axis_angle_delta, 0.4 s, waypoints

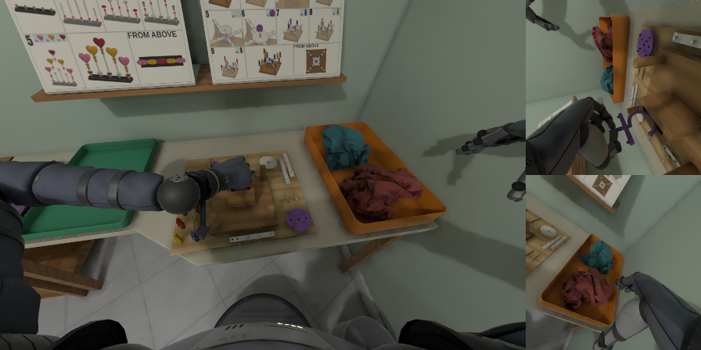R 361 -439 318, 0 0 -100, 100 0 0, 96, tips 15 -12 123, 21 106 124, 4 106 125, -13 107 122, -28 104 102. L 484 76 177, 82 13 -56, -16 99 -1, 0, tips 18 -38 107, 19 -56 108, 6 -45 65, -10 -43 57, -22 -41 52. Base. Head 0 49. Camera 128 0 569, 66 0 -75, 0 -100 0

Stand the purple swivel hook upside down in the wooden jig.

left position: 0.0 0.0 -1.0; gripper: 0.0; thumb: -0.1 -0.3 -0.2; index: 0.1 0.4 -0.2; middle: 0.0 0.0 0.0; ring: 0.0 0.0 0.0; little: 0.0 0.0 0.1
base: 0.0 0.0 0.0
